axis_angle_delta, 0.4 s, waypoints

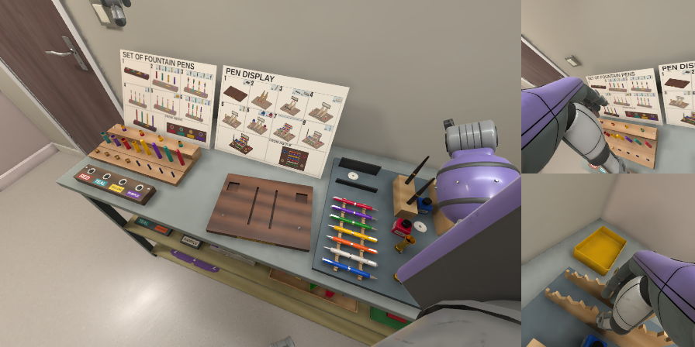R 229 -657 114, 12 -8 -99, -57 -82 0, 22, tips 15 28 124, 21 66 125, 4 65 125, -12 66 122. L 574 32 505, 0 0 -100, -100 0 0, 96, tips 15 12 123, 21 -106 124, 4 -106 125, -13 -107 122. Base. Head -21 50. Camera 100 -28 591, 60 -23 -77, -36 -93 0

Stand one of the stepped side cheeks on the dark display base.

right position: 0.0 -0.3 -1.0; rotation: -0.91 0.41 0.01 0.4; gripper: 2.3; thumb: 0.0 0.1 0.0; index: 0.0 -0.1 0.0; middle: 0.0 -0.1 0.0; ring: 0.0 -0.2 0.0
left position: 0.0 0.0 -0.1; rotation: -0.67 -0.72 0.16 0.1
base: 0.0 0.0 0.0
head: 0.1 -0.1
